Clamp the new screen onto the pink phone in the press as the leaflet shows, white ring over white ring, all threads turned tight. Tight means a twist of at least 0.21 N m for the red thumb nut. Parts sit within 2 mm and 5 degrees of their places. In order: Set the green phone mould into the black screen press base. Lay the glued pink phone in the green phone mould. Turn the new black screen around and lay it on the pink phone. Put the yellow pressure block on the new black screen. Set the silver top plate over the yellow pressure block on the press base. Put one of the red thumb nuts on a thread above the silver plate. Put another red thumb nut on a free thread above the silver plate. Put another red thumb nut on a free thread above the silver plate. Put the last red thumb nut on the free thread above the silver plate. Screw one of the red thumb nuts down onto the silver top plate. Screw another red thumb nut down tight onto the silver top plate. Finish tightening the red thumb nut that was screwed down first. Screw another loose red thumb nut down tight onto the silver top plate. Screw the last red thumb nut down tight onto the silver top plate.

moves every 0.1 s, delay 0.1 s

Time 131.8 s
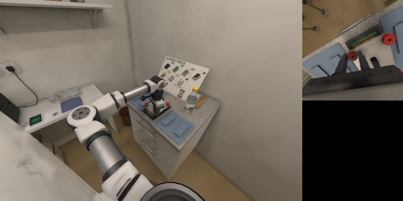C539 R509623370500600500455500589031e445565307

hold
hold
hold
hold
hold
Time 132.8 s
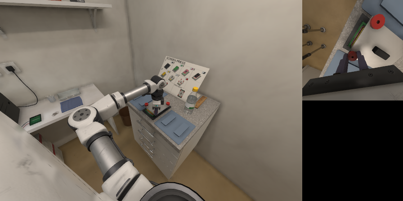C539 R509623370500600500516500599026e445567307

R500500500500557501500
R500500501500557501500
R500500501500557500500
R500500501500556500500
R500500501500556500500e501505501
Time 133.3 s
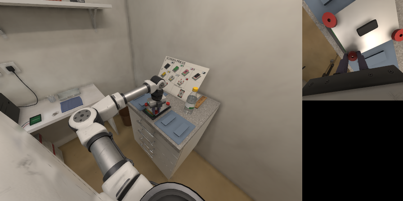C539 R509623370500600500593500536026e444569307

R500500501500557501500
R500500501500557501500
R500500501500557501500
R500500501500557500500
R501500501500557500500
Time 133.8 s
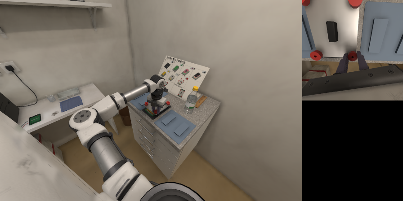C539 R509622370500600500578500438026e445570307

R501500501500556500500
R501500501500556500500
R501500501500557501500
R501500500500557501500
R501500500500557500500
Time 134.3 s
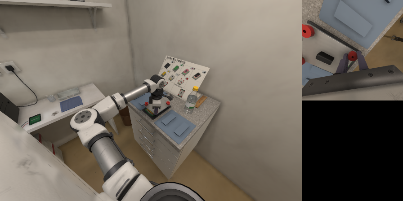C539 R509622370500600500486500401026e445571307

R501500500500557500500
R501500500500557500500
R501500500500557500500
R501500500500557500500e500505501
R500500500500557500500
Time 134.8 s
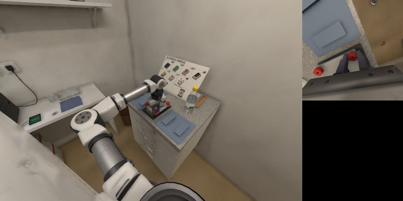C539 R509622370500600500407500462026e445572307

R500500500500557501500
R500500500500556501500
R500500500500553501510e501504501
R500500500500536501508
R500500500500516501500
